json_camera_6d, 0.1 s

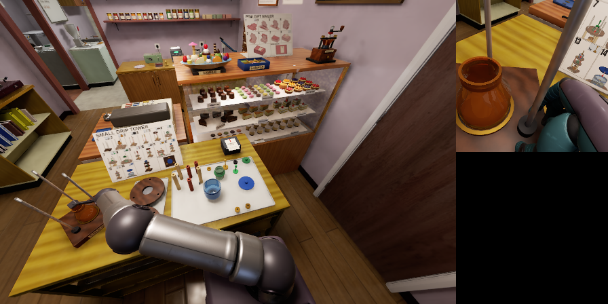R -613 277 759, -34 80 49, -50 -60 62, 26, tips 15 18 125, 15 74 126, 7 44 74, -10 40 66, -22 39 59. Base. Camera 774, 0 -72 -70
{"arm": {"position": [-0.613, 0.277, 0.759], "rotation": [-0.793, 0.032, -0.608, -0.502, -0.600, 0.623], "gripper": 0.026, "thumb": [0.015, 0.018, 0.125], "index": [0.015, 0.074, 0.126], "middle": [0.007, 0.044, 0.074], "ring": [-0.010, 0.040, 0.066], "little": [-0.022, 0.039, 0.059]}, "base": [0.000, 0.000, 0.000]}

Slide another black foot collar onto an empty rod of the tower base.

{"arm": {"position": [-0.604, 0.262, 0.752], "rotation": [-0.806, 0.017, -0.592, -0.479, -0.608, 0.634], "gripper": 0.027, "thumb": [0.015, 0.019, 0.125], "index": [0.014, 0.074, 0.125], "middle": [0.007, 0.044, 0.074], "ring": [-0.010, 0.040, 0.066], "little": [-0.021, 0.039, 0.059]}, "base": [0.000, 0.000, 0.000]}
